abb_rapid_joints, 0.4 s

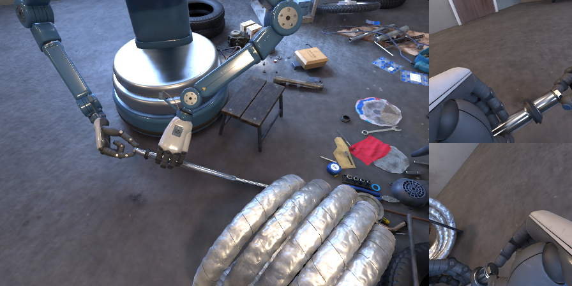R joints -19 34 -31 88 24 8 94, 462 -177 161, 35 89 -29, 82 -44 -36, 5, tips 21 49 176, 22 87 178, 9 62 98, -14 58 87, -30 57 79. L joints 31 29 -91 90 -11 -32 95, 507 -57 137, -6 -37 -93, -94 32 -7, 23, tips 21 -44 177, 29 -89 178, 5 -88 177, -18 -88 172, -40 -87 155. Torso joints 23. Camera 1190 78 1002, -64 8 -77, 15 99 -3
T_ROB_R: MoveAbsJ [-18.9,34.1,-31.3,88.4,23.8,8.4,94.2], vmax, fine, tool0;
T_ROB_R: g_MoveTo 4.6;
T_ROB_R: Set_thumb [21.2,48.7,175.7];
T_ROB_R: Set_index [22.1,87.1,177.6];
T_ROB_R: Set_middle [9.1,62.1,97.9];
T_ROB_R: Set_ring [-13.8,58.4,86.9];
T_ROB_R: Set_little [-30.4,56.7,78.9];
T_ROB_L: MoveAbsJ [31.1,29.4,-90.7,90.4,-11.1,-32.0,94.7], vmax, fine, tool0;
T_ROB_L: g_MoveTo 23.0;
T_ROB_L: Set_thumb [21.1,-44.1,176.7];
T_ROB_L: Set_index [29.1,-88.7,178.0];
T_ROB_L: Set_middle [5.4,-88.1,177.5];
T_ROB_L: Set_ring [-17.9,-87.9,172.5];
T_ROB_L: Set_little [-39.5,-86.6,155.2];
Set_torso [23.1];

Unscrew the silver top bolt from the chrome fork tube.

T_ROB_R: MoveAbsJ [-12.8,26.9,-30.9,66.7,6.5,47.6,77.2], vmax, fine, tool0;
T_ROB_R: g_MoveTo 0.0;
T_ROB_R: Set_thumb [21.1,50.5,175.8];
T_ROB_R: Set_index [22.3,82.2,176.6];
T_ROB_R: Set_middle [9.1,62.2,92.9];
T_ROB_R: Set_ring [-14.6,59.7,82.4];
T_ROB_R: Set_little [-30.2,57.9,75.0];
T_ROB_L: MoveAbsJ [31.1,29.4,-90.8,90.4,-10.9,-32.2,94.7], vmax, fine, tool0;
T_ROB_L: g_MoveTo 8.0;
T_ROB_L: Set_thumb [24.8,-71.2,167.7];
T_ROB_L: Set_index [28.8,-77.0,174.4];
T_ROB_L: Set_middle [6.0,-77.4,172.8];
T_ROB_L: Set_ring [-17.5,-84.8,171.5];
T_ROB_L: Set_little [-39.5,-86.5,155.2];
